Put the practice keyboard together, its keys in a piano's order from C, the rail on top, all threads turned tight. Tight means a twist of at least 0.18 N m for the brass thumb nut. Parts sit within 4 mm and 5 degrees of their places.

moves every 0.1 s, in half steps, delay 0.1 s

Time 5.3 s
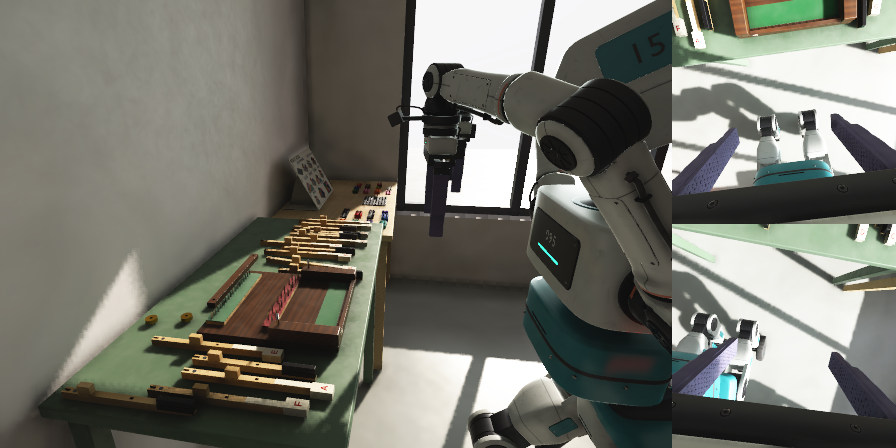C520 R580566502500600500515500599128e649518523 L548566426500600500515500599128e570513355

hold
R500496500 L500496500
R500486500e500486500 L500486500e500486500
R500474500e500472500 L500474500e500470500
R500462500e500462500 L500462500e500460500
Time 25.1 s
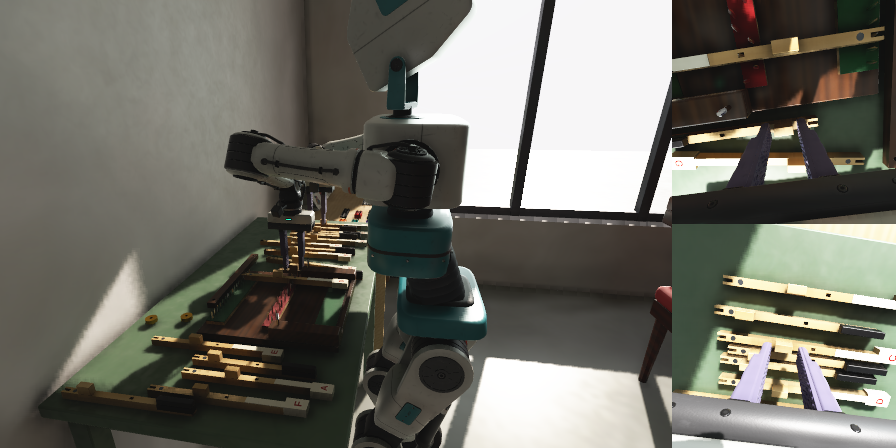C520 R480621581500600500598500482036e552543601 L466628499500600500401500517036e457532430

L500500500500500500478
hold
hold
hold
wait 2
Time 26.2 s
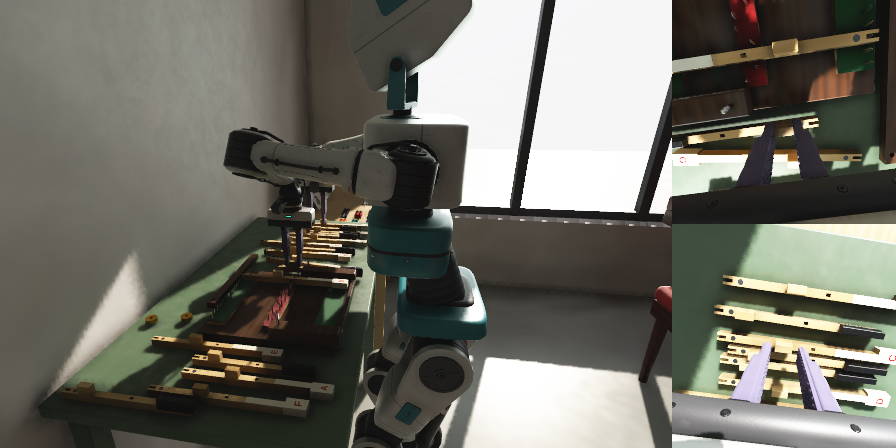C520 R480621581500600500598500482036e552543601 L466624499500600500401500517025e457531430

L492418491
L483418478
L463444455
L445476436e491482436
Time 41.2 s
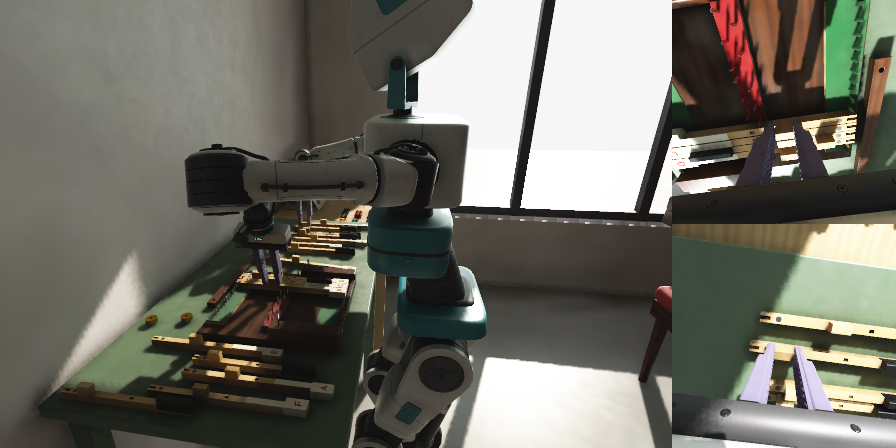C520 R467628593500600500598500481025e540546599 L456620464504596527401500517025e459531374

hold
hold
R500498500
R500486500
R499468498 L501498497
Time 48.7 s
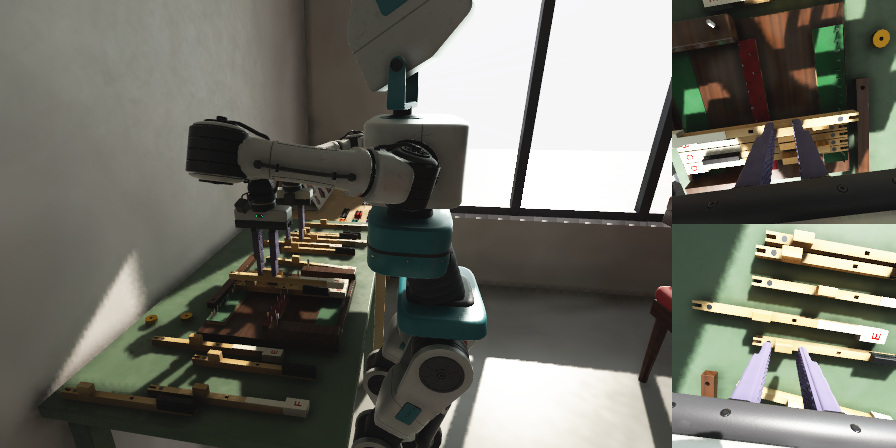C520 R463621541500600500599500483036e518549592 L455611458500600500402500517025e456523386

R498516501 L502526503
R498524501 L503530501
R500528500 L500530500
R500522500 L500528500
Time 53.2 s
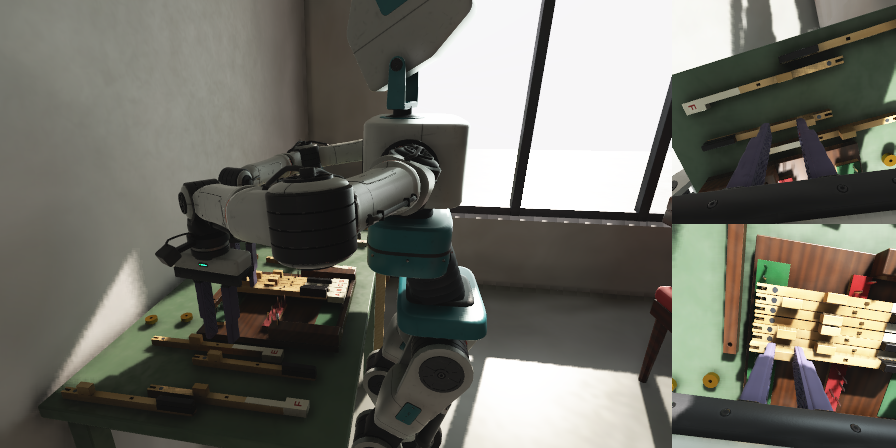C520 R441619458500600500599500483025e477549524 L445610393500600500405500530036e493532337

R500512500501500502511
hold
hold
hold
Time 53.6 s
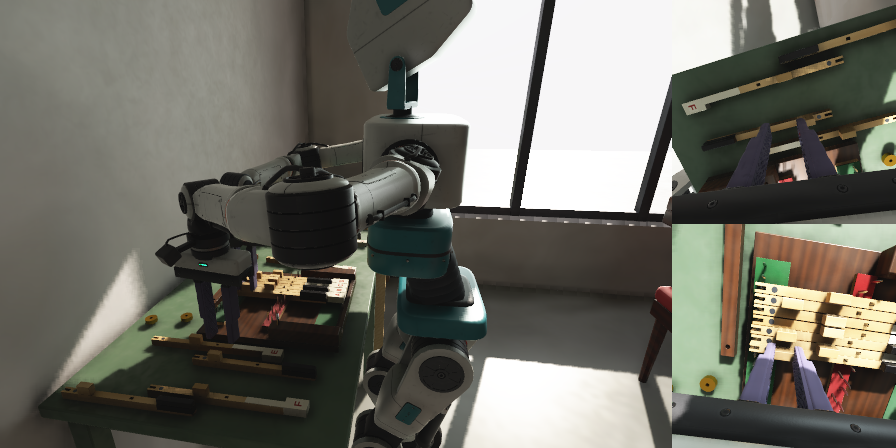C520 R441621458500600501598500483025e477551523 L445610393500600500405500530036e493532337

hold
R500500500
R500498500
R500484500
R501468504 L499500503
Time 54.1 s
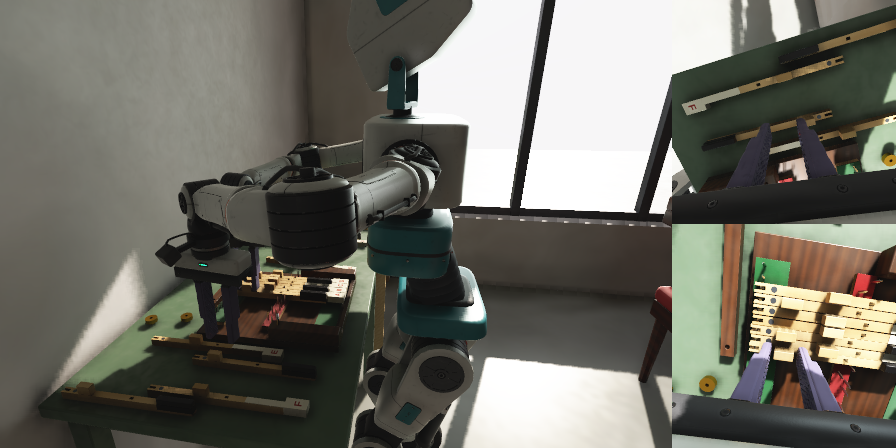C520 R441621458499600501599501483036e477551523 L445610393500600500405500530036e493532337

R506452527 L503500515
R512442554 L505500533e477484516
R518452582499500498500 L510500563
R523470600 L514498587
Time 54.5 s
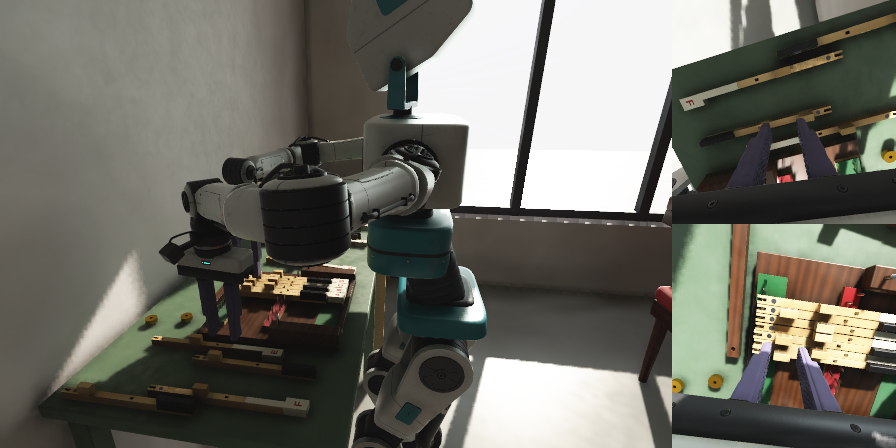C520 R442611463499600501599501483036e476546530 L446611397500600500405500530036e491531338

R526484608 L518500603
R526492608 L517500609
R526498608 L518502610
R526500608 L518500610e431478584
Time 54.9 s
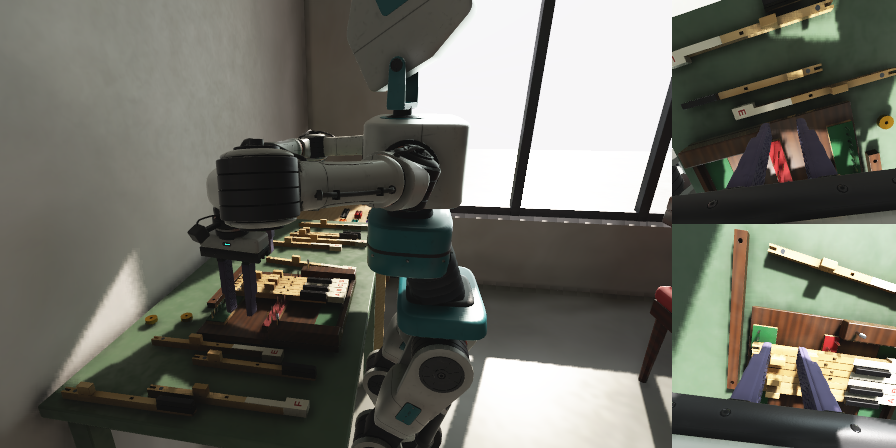C520 R448606486499600500599501483036e482545553 L450610418500600499405500530036e476526350

R527500609 L518500610
R525500610 L518498610
R524500609 L518500610
R526500608 L518500610
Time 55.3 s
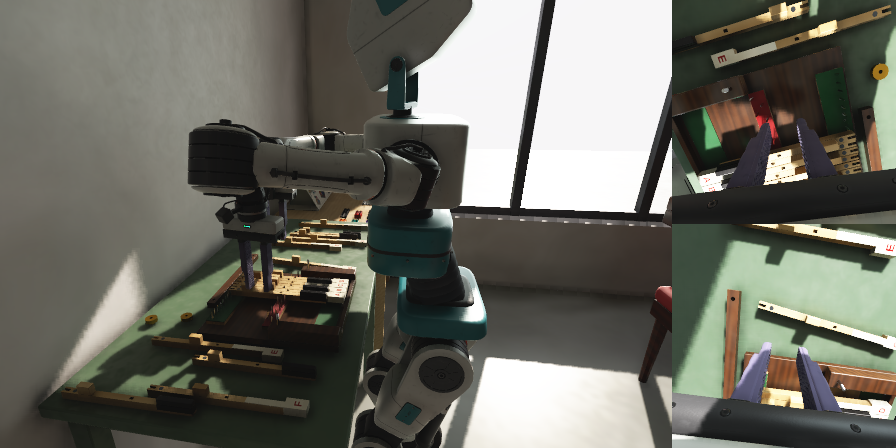C520 R453606510499600500599501483036e494545573 L454610442500600499405500530036e462523371

R526500608 L518500610e468494608
R526500608 L518500610
R524502609 L517498609
R524502609 L517500609
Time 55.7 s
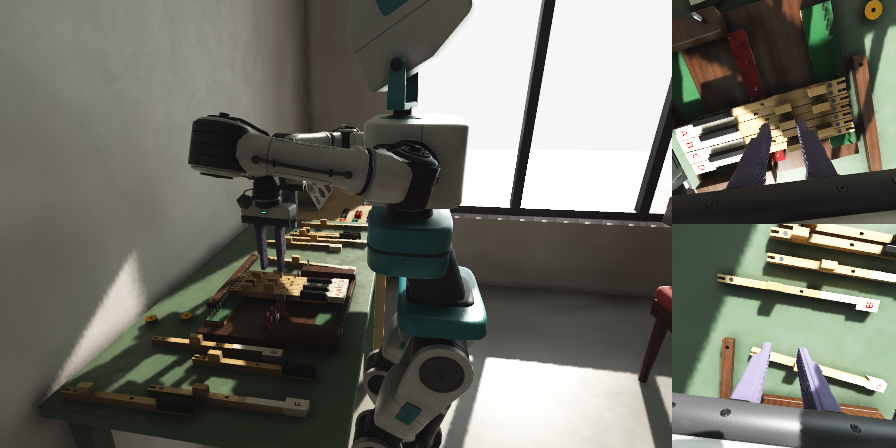C520 R459606533499600500599501483036e511544588 L458610466500600499405500530036e455522395

R526502608 L518502610
R526506608 L518504610
R525514606 L517508609
R523524603500502500500 L516514607
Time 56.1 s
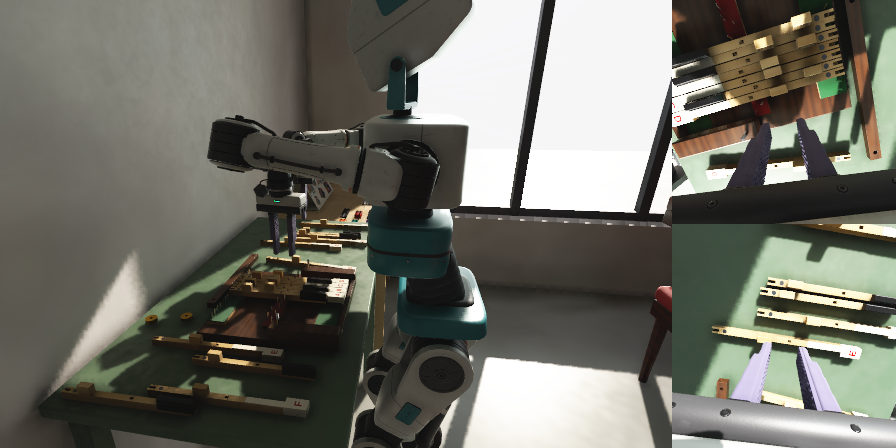C520 R465607557500600500599500483036e529543597 L462611490501600499405501530036e455525418

R518544589 L515528598
R515558569 L512540583
R509554539 L506542549
R503540512e503500501 L501536519
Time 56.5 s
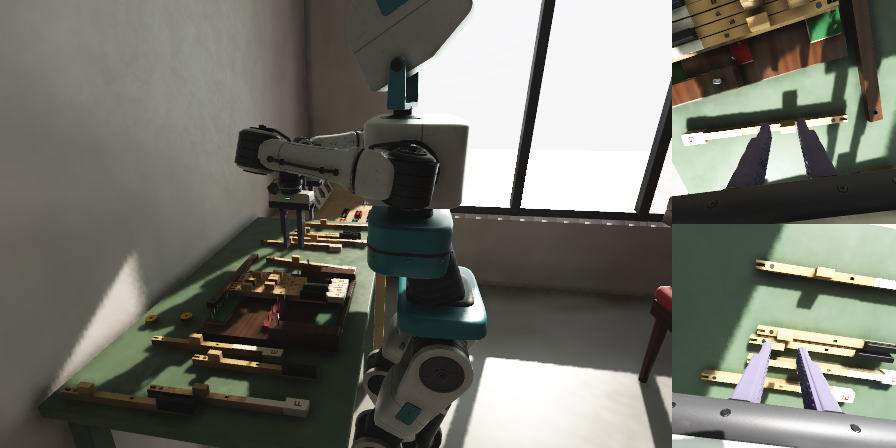C520 R469616576500600499598500482036e541544600 L466616512501600499405501530036e461532439

R500520500 L497522502
R499504498
hold
hold
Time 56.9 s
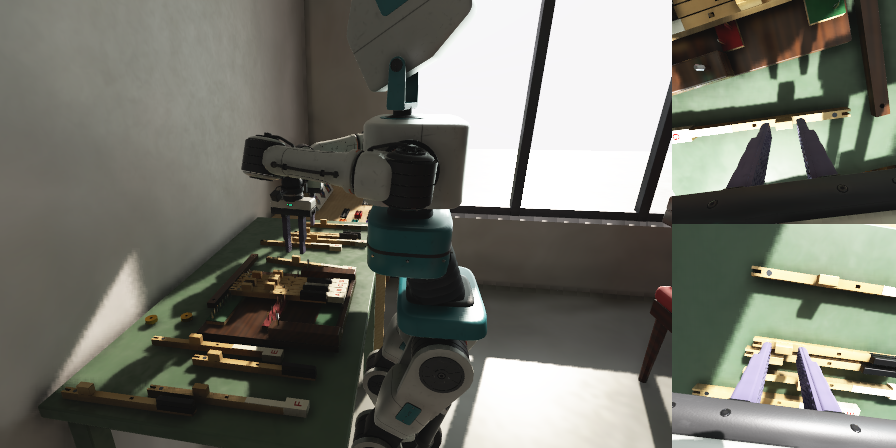C520 R470621578500600500598500482036e541544600 L466621514500600500405500530036e462535442

L500508500
L498516501
L498524501500502500500
L500526500
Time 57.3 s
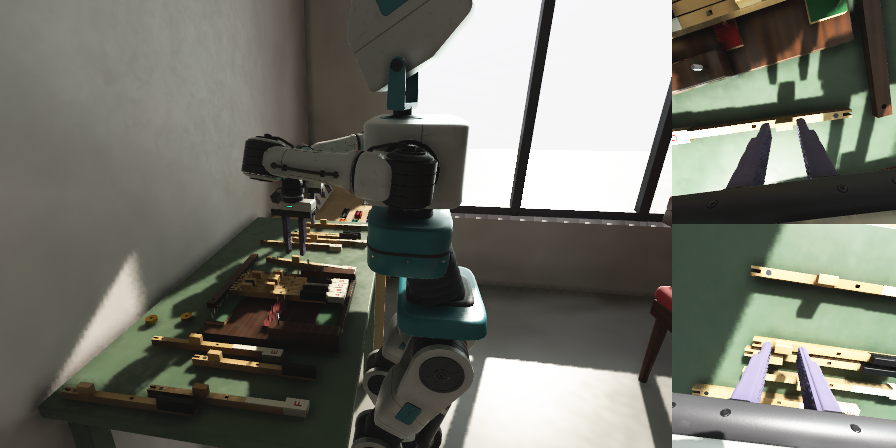C520 R470621578500600500598500482036e541544600 L466623514500600500405500530036e462536442

L500522500
L500514500
L500506500
hold
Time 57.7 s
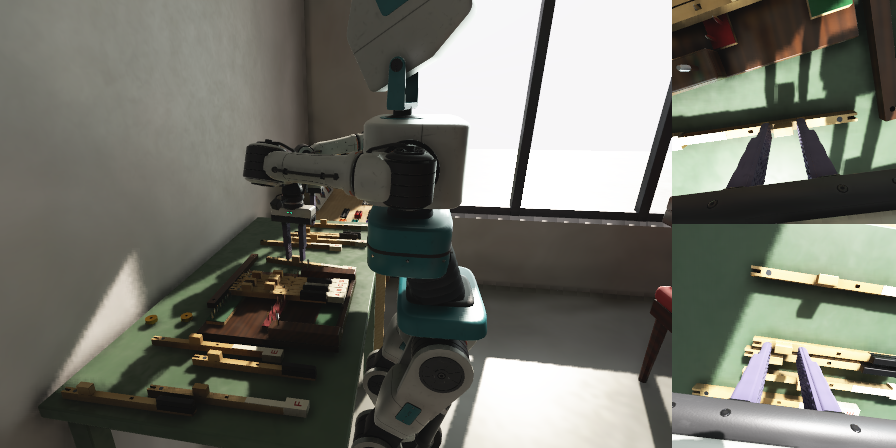C520 R470621578500600500598500482036e541544600 L466628514500600500405500531036e462538442

L500500500500500500479
hold
hold
hold
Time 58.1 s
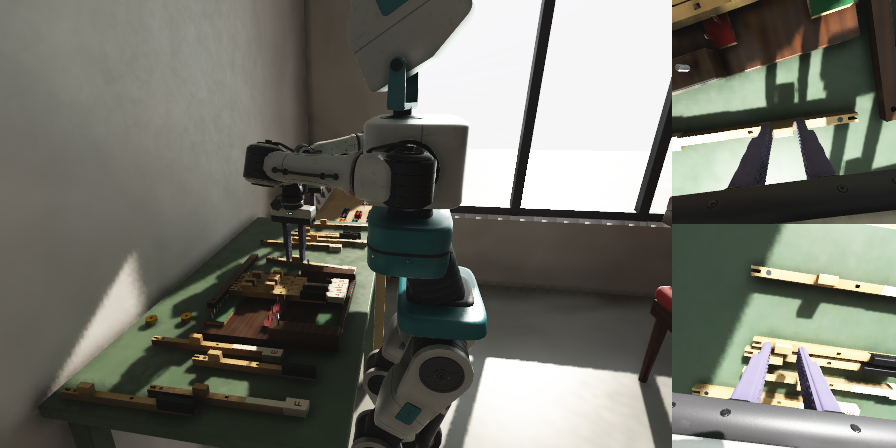C520 R470621578500600500598500482036e541544600 L466628514500600500405500531025e462538442

L500498500
L500488500
L500472500e500476500
L499448496
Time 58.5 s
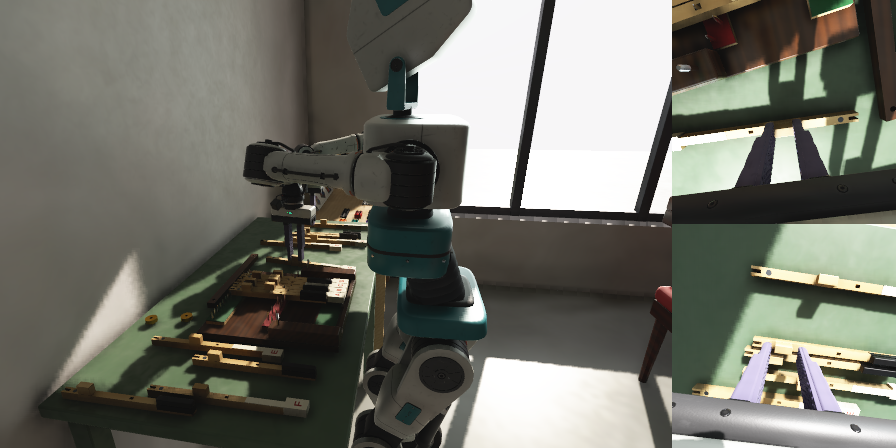C520 R470621578500600500598500482036e541544600 L466627514500600500405500531025e462538442

L498428487500498500500
L492426460500496500500
L488436431500494500500
L486454413499494498500
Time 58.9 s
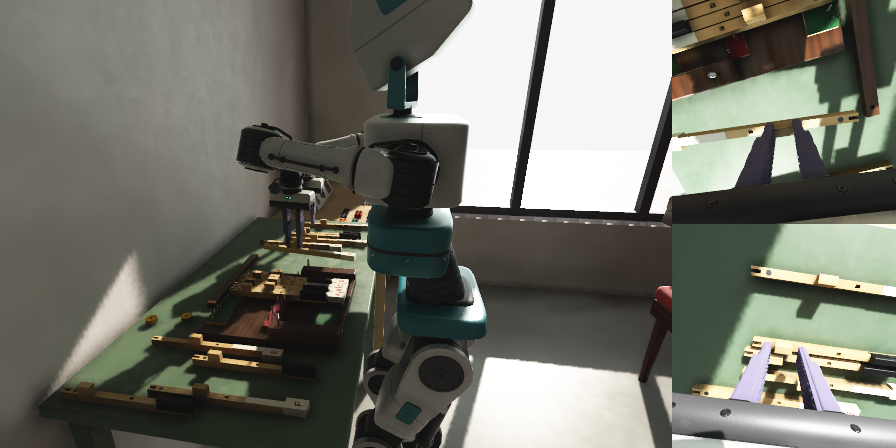C520 R470621578500600500598500482036e541544600 L465613510499600500404499530025e460528437

L483470406499494498500
L482482401499494498500
L481490400497494499500
L481496400497494499500
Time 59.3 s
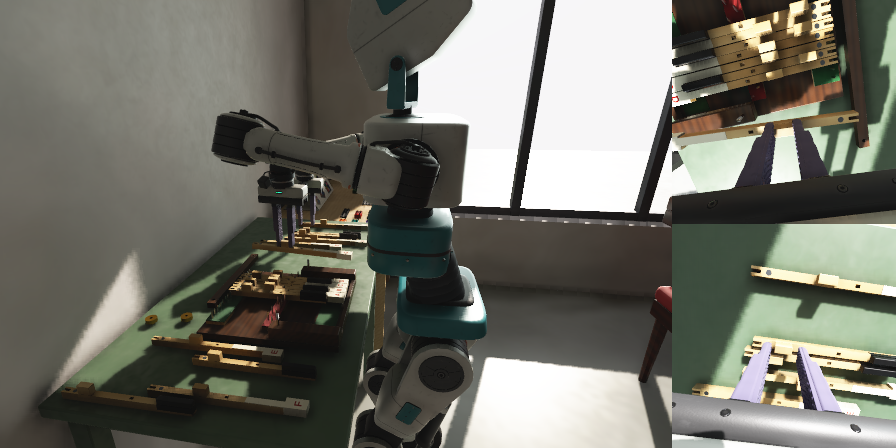C520 R470621578500600500598500482036e541544600 L462606490499600501403499525025e455522417

L481500400497494499500
L481502400499494498500
L482502401499494498500e516494405
L484508407499494498500
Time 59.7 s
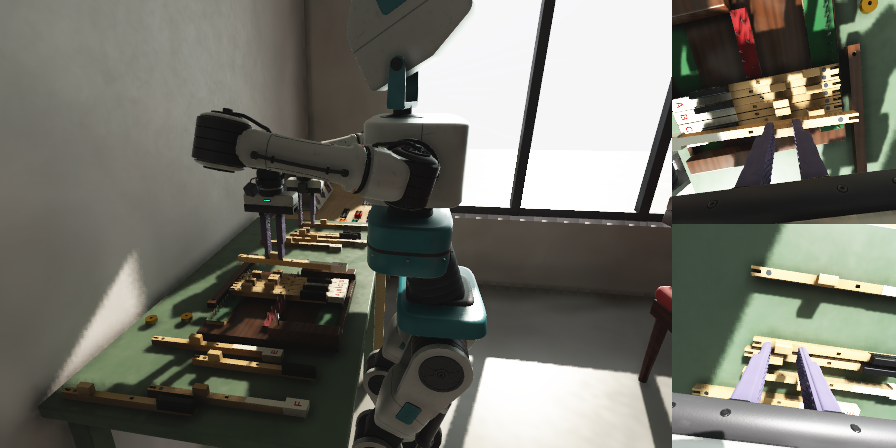C520 R470621578500600500598500482036e541544600 L457605469500600501402499521025e455521395

L487516420497494499500
L491524451
L496526479
L498516494
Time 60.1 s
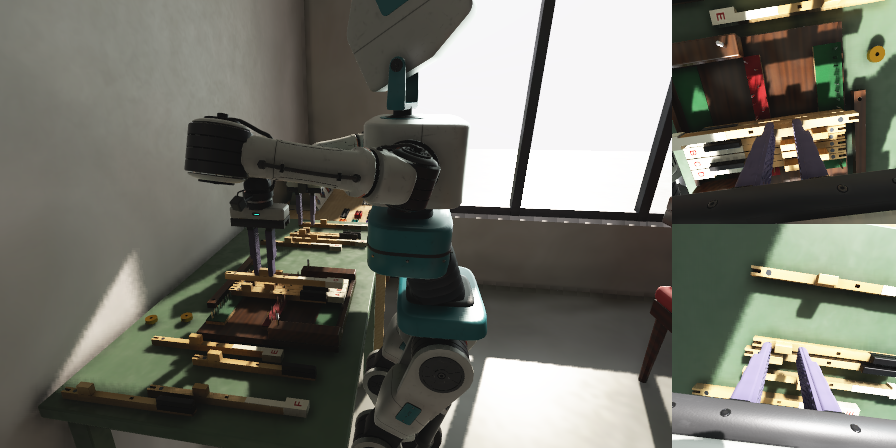C520 R470621578500600500598500482036e541544600 L454609452500600500401500517025e458522379

hold
hold
hold
R500508500 L501512504
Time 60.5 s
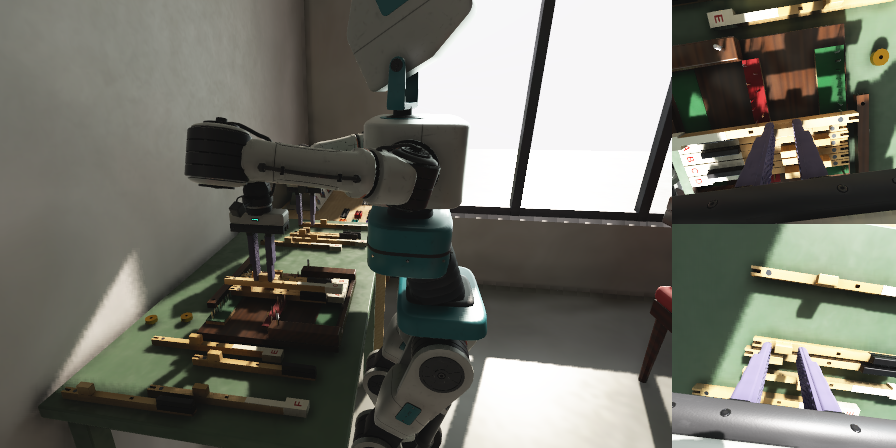C520 R470621578500600500598500482036e541544600 L454611451500600500401500517025e458523379

R500518500 L501524504
R500526500 L501530502
R498526501 L501530502
R500520500 L501528502
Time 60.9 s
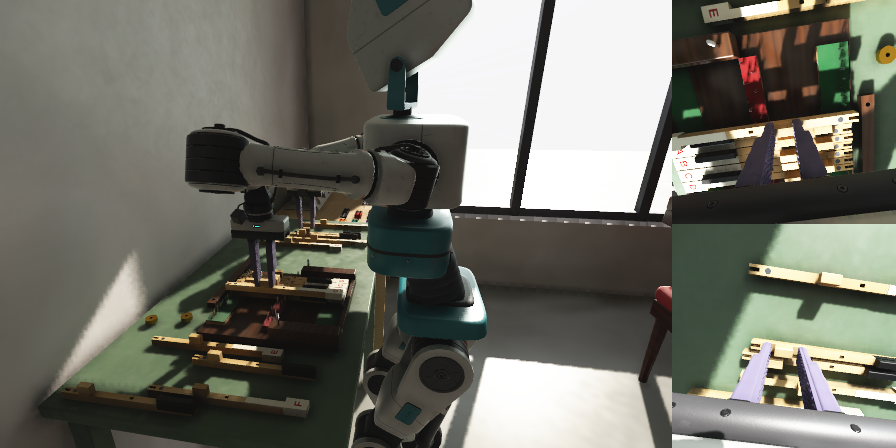C520 R470625578500600500598500482036e541545600 L454616452500600500401500517025e457525380

R500514500500500500479 L500526500
L502520499
R500502500 L500512500500500500511
hold
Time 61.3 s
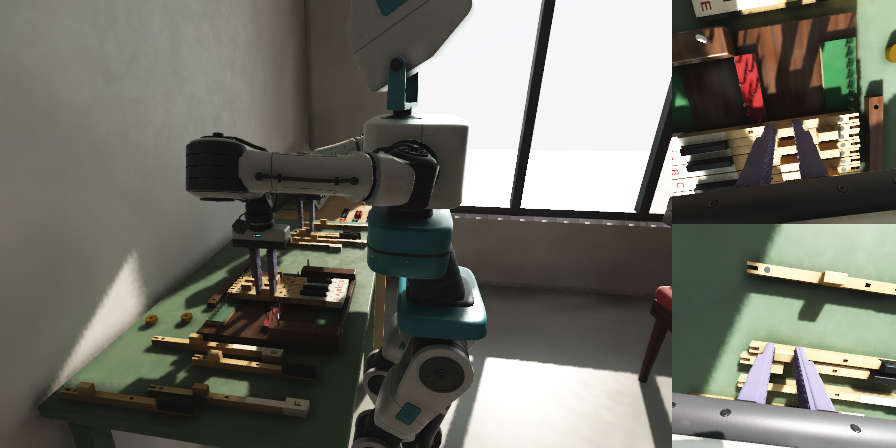C520 R470628578500600500598500482025e540546599 L454621452500600500401500517025e457528381

hold
hold
hold
hold
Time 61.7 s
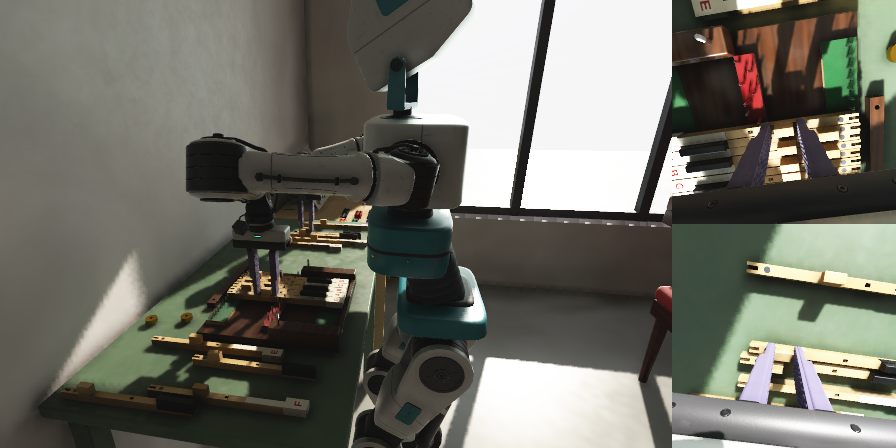C520 R470628578500600500598500482025e540546599 L454621452500600500401500517036e457529381

R500498500
R500486500
R500466500 L500498500
R499438498 L498488494
R499414491 L496480479
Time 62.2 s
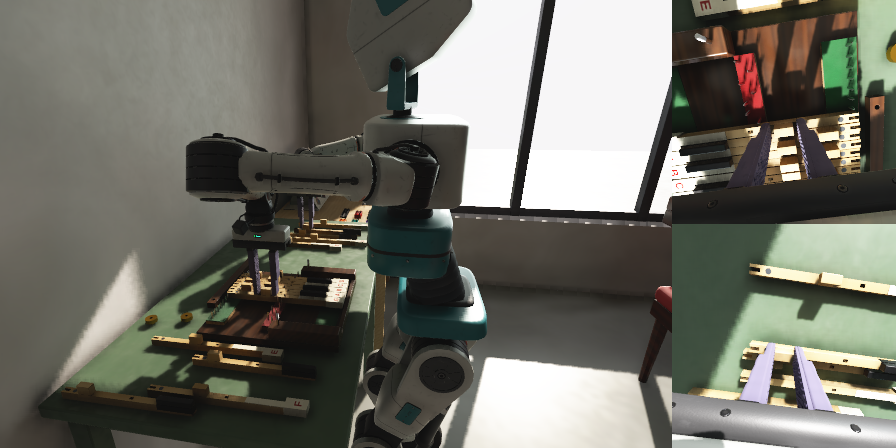C520 R470623578500600500598500482025e541545600 L454621452500600499401500517036e457529381

R492416462 L489480447e522486447
R485432431 L482486416e538488420
R478460406 L477492397e551494406
R477484397 L476496391
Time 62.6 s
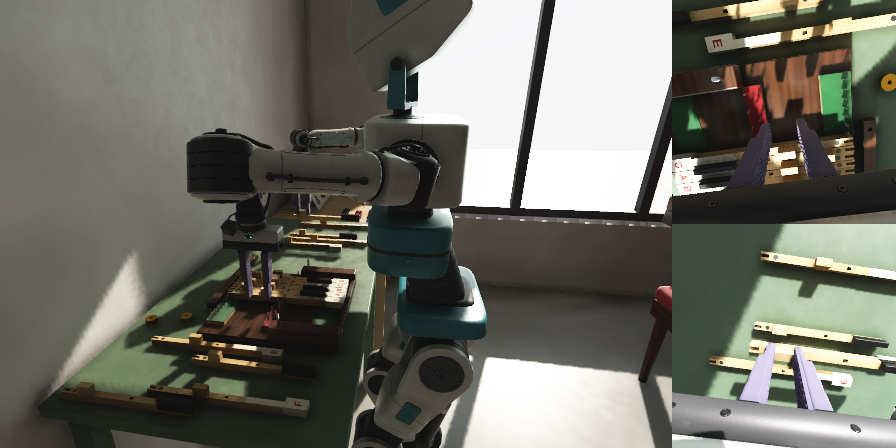C520 R467606568499600500598501482025e537542599 L451617438500600500401500517036e461526370

R475496394 L477496390
R474498392 L477498390
R476500391e418498461 L477500390500498500500
R476500391500498500500 L476502388
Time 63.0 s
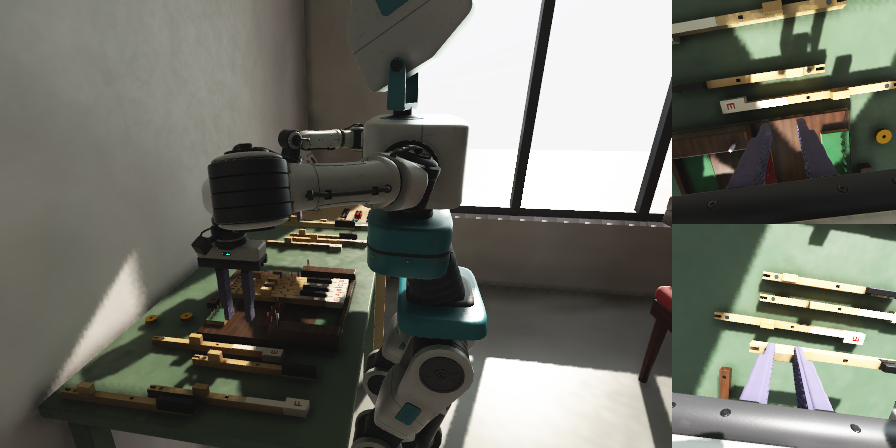C520 R462605544500600500598500482025e521544594 L446616414500600500401500517036e475528351

R476500391 L477502390
R474500392 L478504392
R475500394 L476508396
R477500393 L478514406
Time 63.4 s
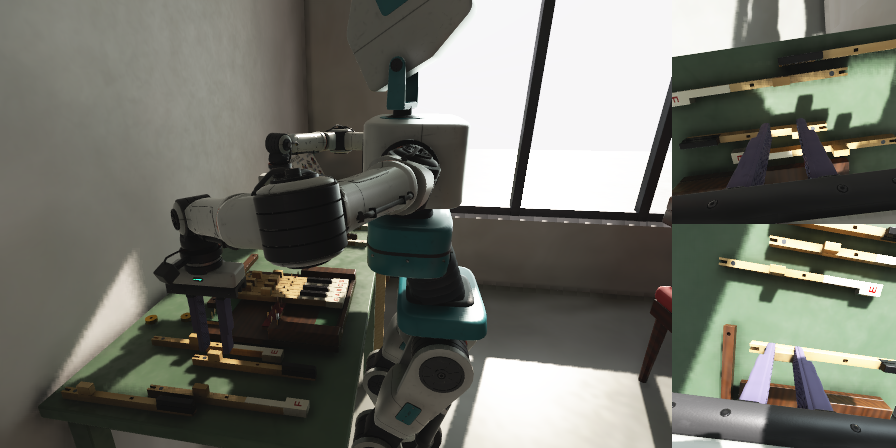C520 R456605520500600501599500483025e503544582 L441617390500600501401500516036e491533338

R477500393 L486520435
R476500391 L493522464
R474500392 L497514485
R475500394
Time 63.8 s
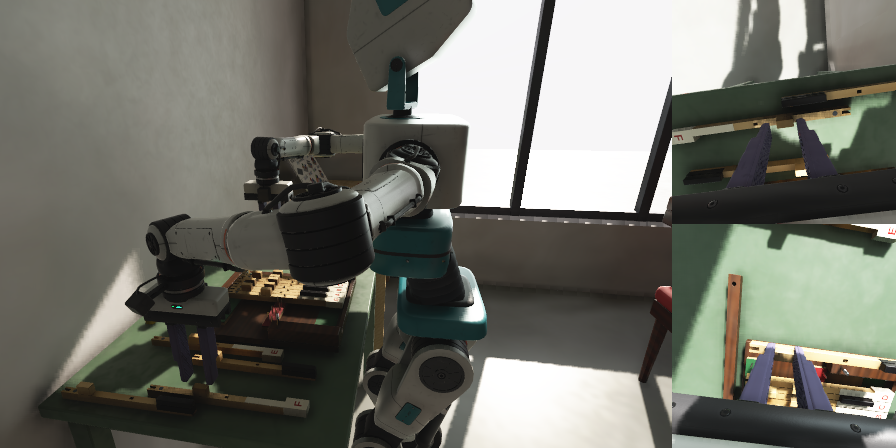C520 R451605497500600501599500483025e488544565 L438621378500600500401500516036e497536335

R477500393
R476500391
R474498392
R475500394
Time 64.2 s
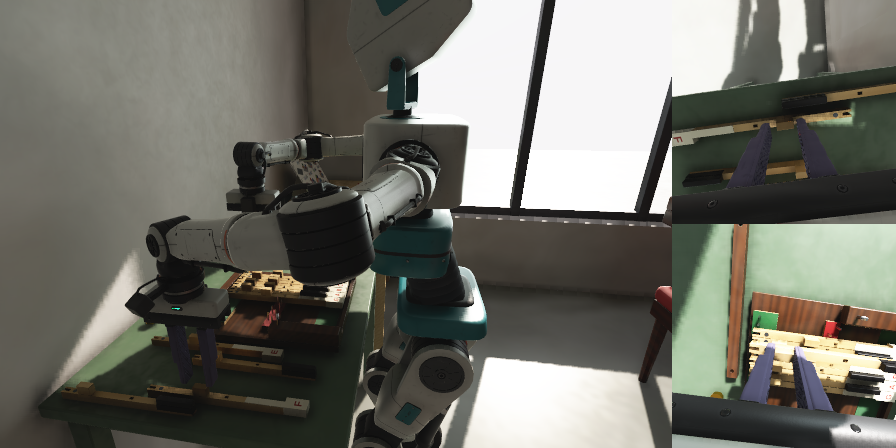C520 R445606473501600501598499483025e478544543 L438621378500600500401500516036e497536335

R476506398
R479514411
R486522442
R492526474
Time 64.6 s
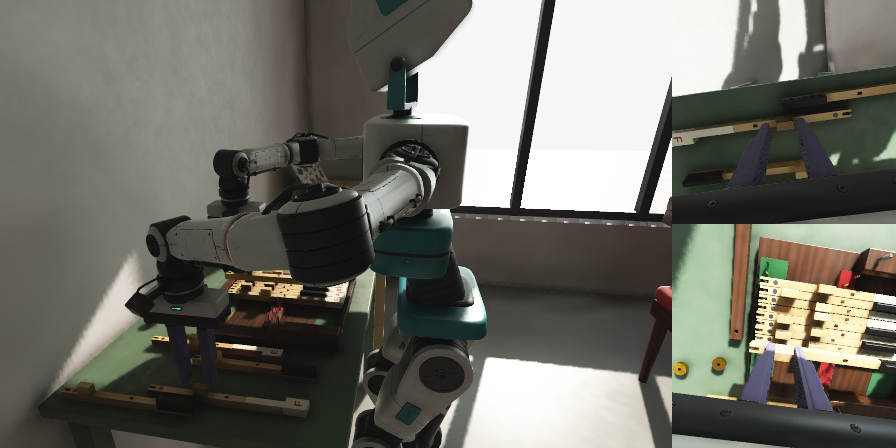C520 R441608453501600501599500483025e476543520 L438621378500600500401500516036e497536335

R497516495
R500506500
hold
L500500500
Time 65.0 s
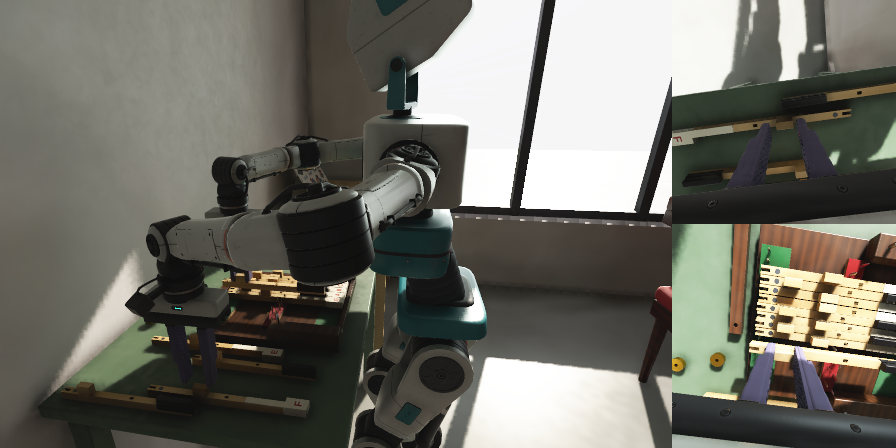C520 R440611451500600500599500483025e476545517 L438621378500600500401500516036e497536335

R498502501
R498512501 L498508501
R499524503 L499516503e493496504
R501528502 L499524503e491496504
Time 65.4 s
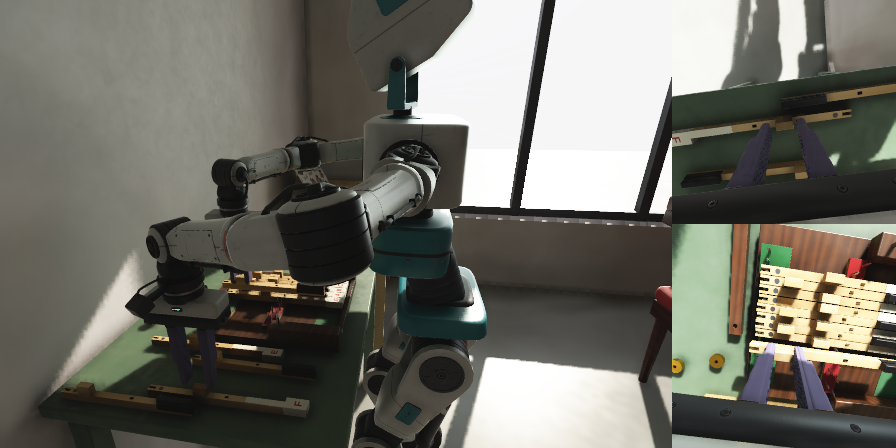C520 R440613451500600500599500483025e476545517 L438622378500600500401500516036e497536335

R500528500 L498526501e492496506
R500528500 L499524498e494504502
R500528500 L499514498500500500479e498504501
R500518500 L502506499
